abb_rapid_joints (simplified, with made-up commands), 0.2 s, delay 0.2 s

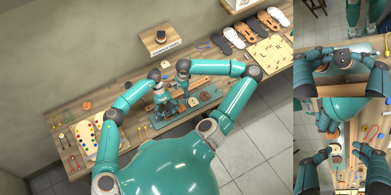R joints 76 92 -49 128 98 -89 57, 380 -300 143, 0 -1 -100, 100 0 0, 50, tips 0 -34 145, 12 33 147, -12 33 146. L joints 104 -2 -74 49 -65 94 149, 326 -196 64, -59 -3 -81, 18 97 -16, 36, tips 0 27 129, 12 -25 130, -12 -27 130. Torso joints 436. Base. Camera -220 137 1475, 44 -17 -88, -47 -88 -6
T_ROB_R: MoveAbsJ [76.0,91.7,-49.4,128.1,97.9,-89.2,57.2], v10, fine, tool0;
T_ROB_R: g_MoveTo 50.5;
T_ROB_R: Set_thumb [0.0,-34.3,145.5];
T_ROB_R: Set_index [11.5,33.3,146.5];
T_ROB_R: Set_middle [-11.5,33.3,146.5];
T_ROB_L: MoveAbsJ [103.8,-2.3,-74.0,49.0,-65.1,94.4,148.9], v10, fine, tool0;
T_ROB_L: g_MoveTo 36.2;
T_ROB_L: Set_thumb [0.0,27.0,129.4];
T_ROB_L: Set_index [11.5,-25.1,129.6];
T_ROB_L: Set_middle [-11.5,-27.5,130.4];
Set_torso [436.1];
Set_base [0.0,0.0,0.0];

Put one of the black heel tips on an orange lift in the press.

T_ROB_R: g_MoveTo 51.0;
T_ROB_R: Set_thumb [0.0,-34.5,145.5];
T_ROB_R: Set_index [11.5,33.7,146.6];
T_ROB_R: Set_middle [-11.5,33.6,146.5];
T_ROB_L: MoveAbsJ [103.2,-2.7,-74.5,48.4,-65.4,93.9,148.3], v20, fine, tool0;
T_ROB_L: g_MoveTo 32.5;
T_ROB_L: Set_thumb [0.0,24.3,128.4];
T_ROB_L: Set_index [11.5,-25.3,129.6];
T_ROB_L: Set_middle [-11.5,-23.6,129.4];
Set_base [0.0,-0.1,0.0];
